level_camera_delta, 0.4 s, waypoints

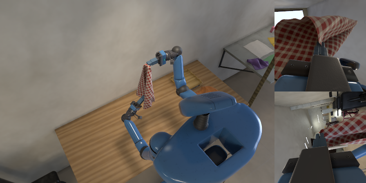R 44 1090 1154, -89 7 -45, 6 100 4, 2. L 6 1404 1112, 65 -63 42, -36 -75 -56, 2. Base. Camera 2741, -2 77 64, 100 3 0

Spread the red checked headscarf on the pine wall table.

R501501500501500500502 L499500499499501500503 B500500500
